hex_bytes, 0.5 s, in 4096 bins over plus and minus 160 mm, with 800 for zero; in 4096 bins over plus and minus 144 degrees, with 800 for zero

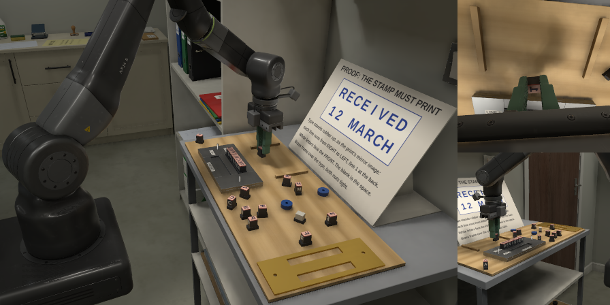R 96 499 989, 0 100 0, 47 0 -88, 17. Base. Camera 554, 0 46 89, 100 0 0

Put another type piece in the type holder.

51B8746CB800802619E33800800800
